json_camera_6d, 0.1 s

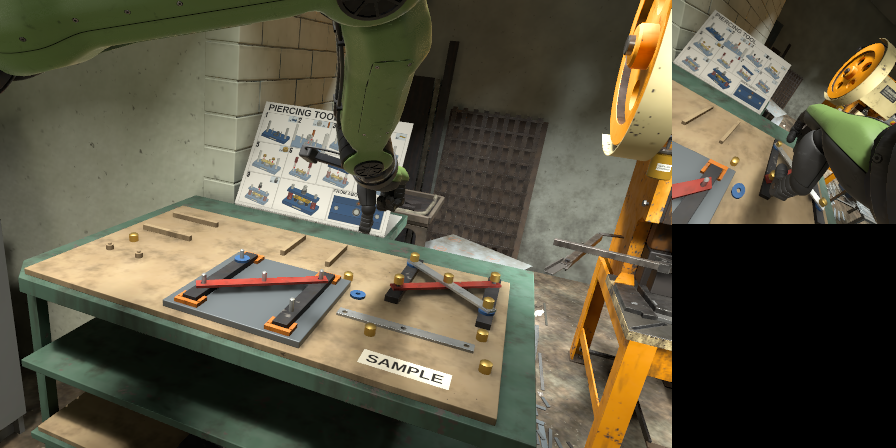R 65 -7 820, -1 80 59, 42 -54 73, 23, tips 16 21 106, 17 74 107, 6 44 74, -10 40 66. Base. Camera 427, 10 -94 -34
{"arm": {"position": [0.065, -0.007, 0.820], "rotation": [-0.909, -0.253, 0.332, 0.418, -0.538, 0.732], "gripper": 0.023, "thumb": [0.016, 0.021, 0.106], "index": [0.017, 0.074, 0.107], "middle": [0.006, 0.044, 0.074], "ring": [-0.010, 0.040, 0.066]}, "base": [0.000, 0.000, 0.000]}

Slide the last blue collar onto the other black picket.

{"arm": {"position": [0.062, 0.015, 0.830], "rotation": [-0.910, -0.255, 0.327, 0.415, -0.549, 0.725], "gripper": 0.023, "thumb": [0.017, 0.020, 0.106], "index": [0.017, 0.074, 0.107], "middle": [0.006, 0.044, 0.075], "ring": [-0.010, 0.040, 0.067]}, "base": [0.000, 0.000, 0.000]}
